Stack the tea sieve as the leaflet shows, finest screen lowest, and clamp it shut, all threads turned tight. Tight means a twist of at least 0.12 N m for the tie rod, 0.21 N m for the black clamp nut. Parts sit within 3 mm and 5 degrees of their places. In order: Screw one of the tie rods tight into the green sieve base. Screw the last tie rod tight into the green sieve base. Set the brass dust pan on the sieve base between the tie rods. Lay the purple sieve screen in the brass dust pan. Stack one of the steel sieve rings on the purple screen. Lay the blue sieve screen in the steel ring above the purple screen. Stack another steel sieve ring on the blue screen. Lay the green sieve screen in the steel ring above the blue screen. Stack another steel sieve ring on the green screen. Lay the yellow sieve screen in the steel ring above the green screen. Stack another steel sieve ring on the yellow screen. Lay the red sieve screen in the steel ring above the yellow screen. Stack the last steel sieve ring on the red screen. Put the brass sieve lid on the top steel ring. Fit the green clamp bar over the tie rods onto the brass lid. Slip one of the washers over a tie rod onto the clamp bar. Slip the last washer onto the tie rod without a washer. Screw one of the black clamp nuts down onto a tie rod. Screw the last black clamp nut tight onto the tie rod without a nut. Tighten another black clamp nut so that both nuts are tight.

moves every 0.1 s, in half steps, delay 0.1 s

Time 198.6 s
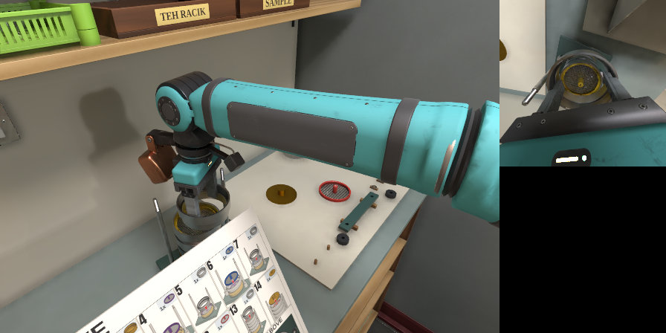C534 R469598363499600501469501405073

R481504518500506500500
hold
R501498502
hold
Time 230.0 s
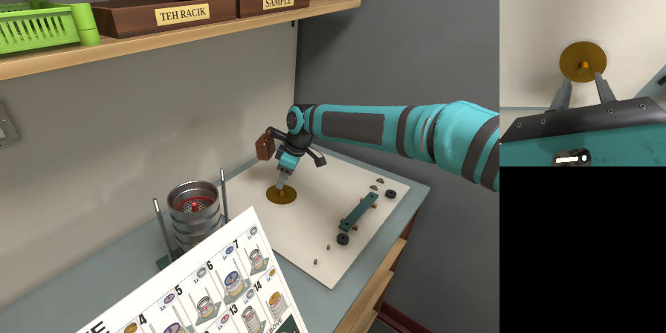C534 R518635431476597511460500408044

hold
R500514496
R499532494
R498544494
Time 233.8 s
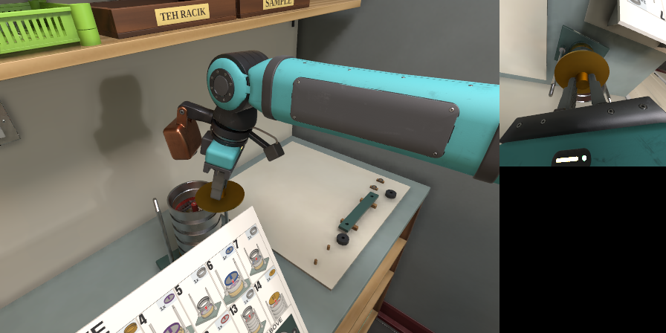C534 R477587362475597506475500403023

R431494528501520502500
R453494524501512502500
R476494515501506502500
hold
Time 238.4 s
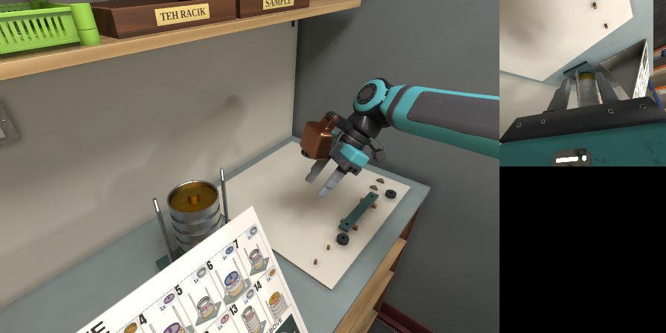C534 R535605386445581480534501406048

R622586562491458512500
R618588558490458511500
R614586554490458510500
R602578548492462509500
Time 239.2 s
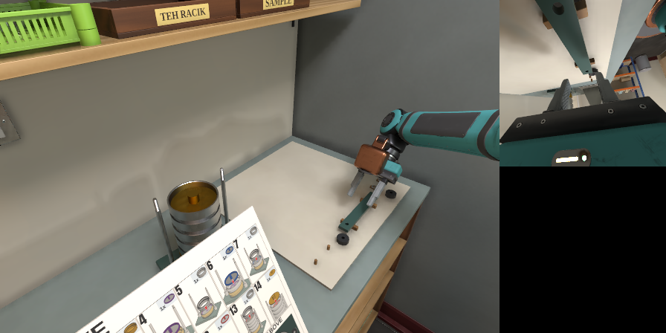C534 R570631403449570451570501429048

R510508504499496499500
hold
hold
hold
hold
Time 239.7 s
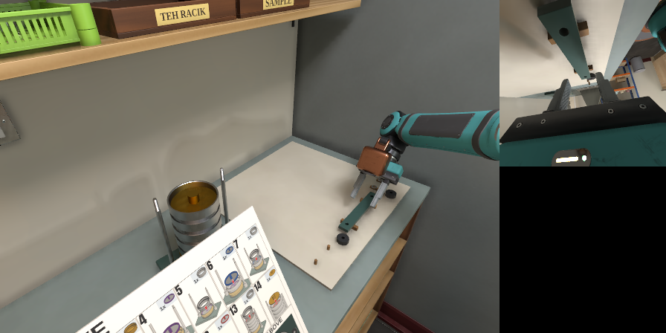C534 R573633404450570448572500431048

hold
R497496497
R496496496
hold
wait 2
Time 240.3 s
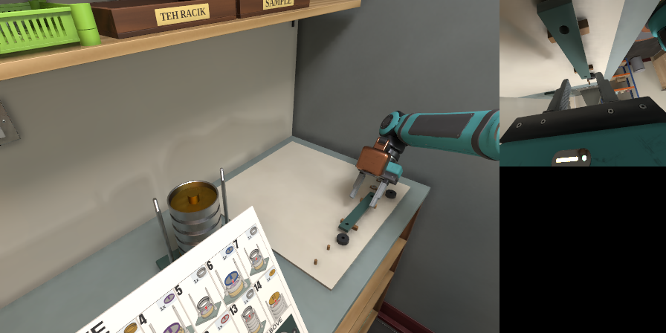C534 R572633404451570448572500431048

R499508496
R499520496499498501500
R497534494
R497540497
R497538497
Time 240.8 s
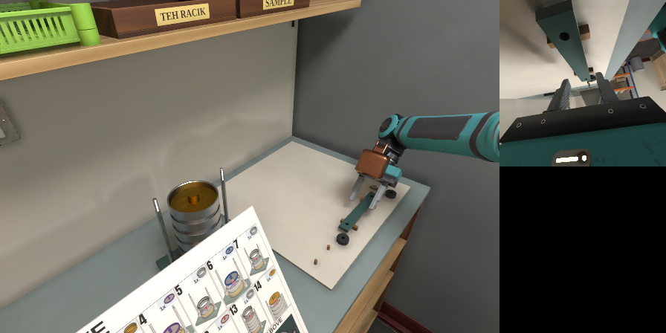C534 R572636404451569448573500431048

R500530497
R500518497
hold
hold
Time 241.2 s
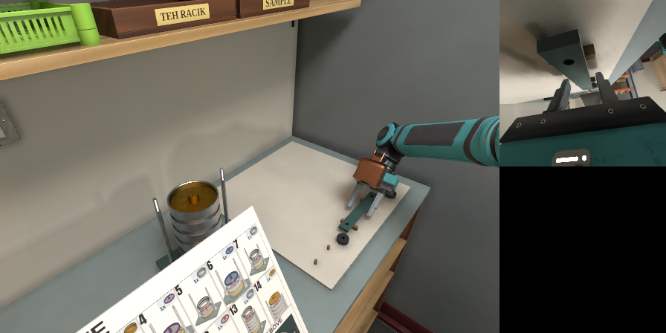C534 R572642403450569447573500432048

R500498497500500500460
R500496497500500500460
R500496497500500500460
R499496499501500499472
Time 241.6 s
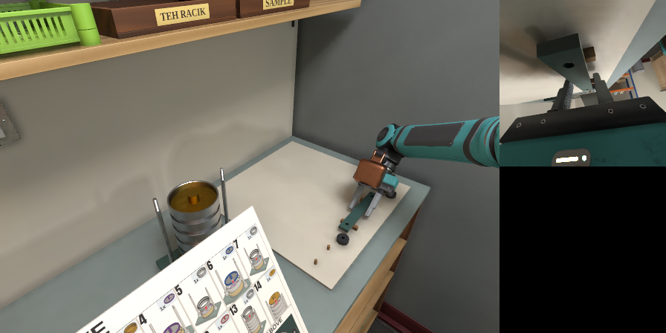C534 R572642403450569447573500432028

hold
hold
hold
R500498497
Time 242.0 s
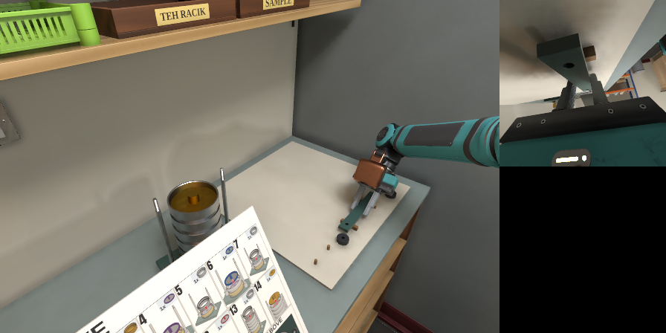C534 R572642404451569448573500432028

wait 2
R500482497
R496466498
R482452498
R465446497500502500500
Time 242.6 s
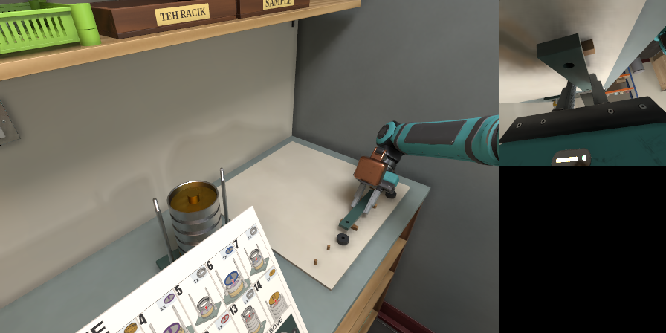C534 R571639404451570448573500432028

R438440498499504501500
R417430499
R394416499500506503500
R378408498501508501500
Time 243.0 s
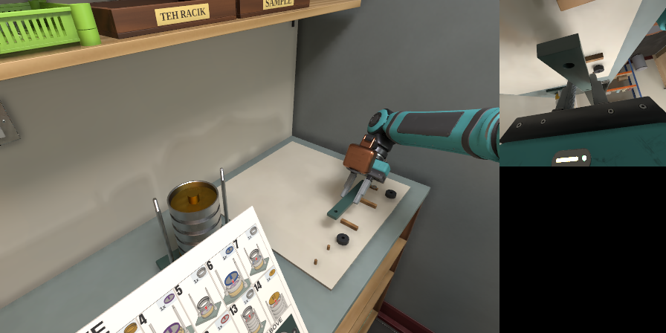C534 R561629404450569448572500430028

R370400498501510501500
R366398499499510501500
R367398499497512503500
R367398498499512504500
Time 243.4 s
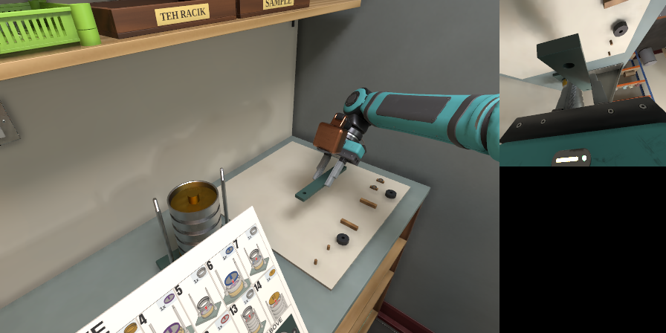C534 R539613404448570451568499427028

R365398496499514504500
R365400493499516504500
R372408491499516504500
R379416487498514506500
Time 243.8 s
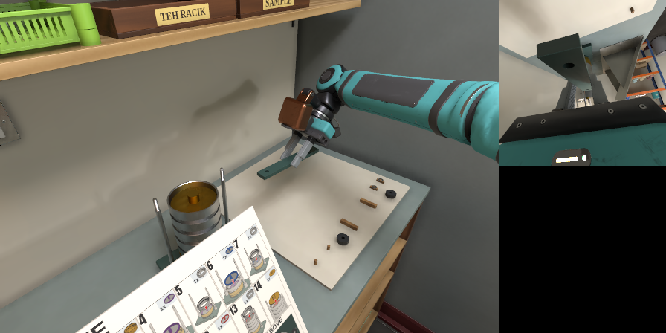C534 R516596404443569455562499422028

R389428480499512504500
R394438471499508504500
R399450459
R399458449499500502500
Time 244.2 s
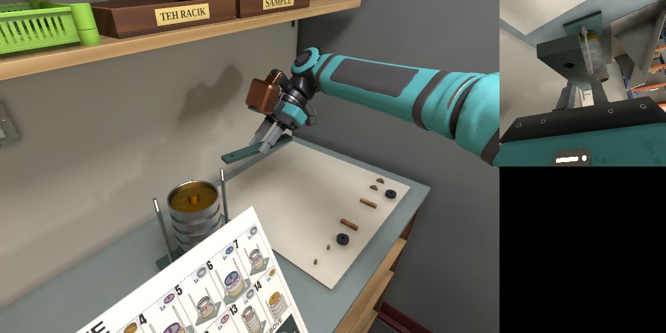C534 R497585400439567458557500418028

R399468435499496502500
R396476425500494500500
R393488415500492500500
R395498410501492498500
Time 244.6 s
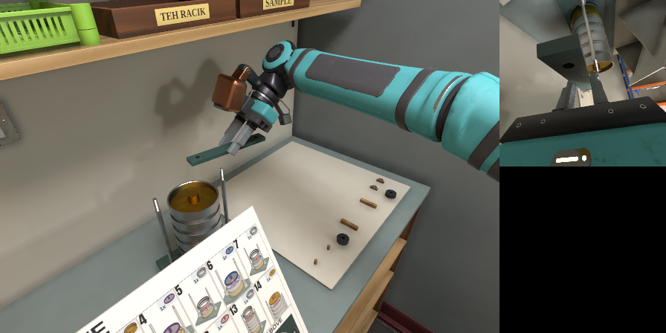C534 R479580389440567456559500419028

R406508415501492498500
R420512424504494498500
R440512443503496500500
R458508459503496500500
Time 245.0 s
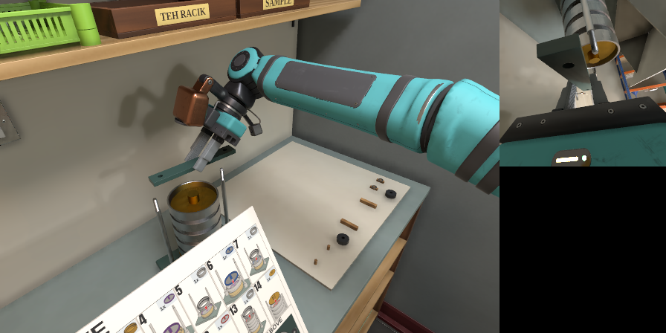C534 R463581376444569455562500422028

R479504478500498500500
hold
hold
hold
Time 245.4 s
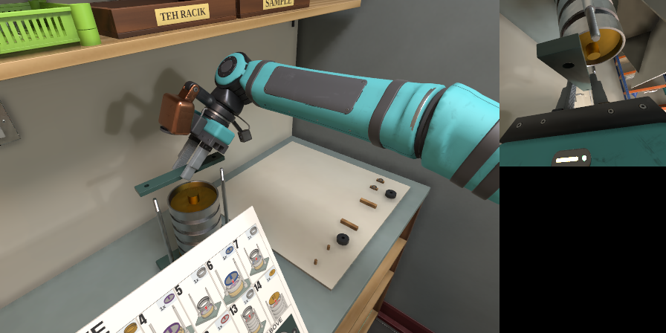C534 R459582372444569454563500423028

hold
hold
R506496499
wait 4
R510498490
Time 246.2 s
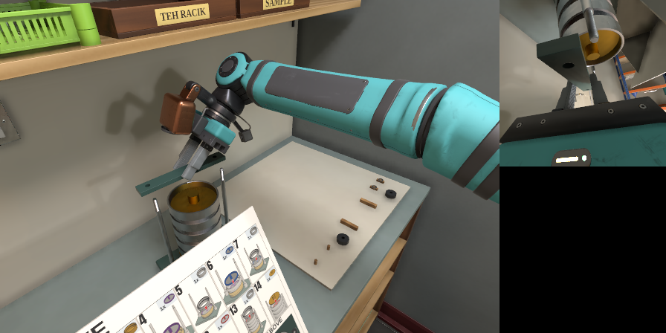C534 R459582372444569454563500423028

R515498481
R523498472
R523496472
R518502478
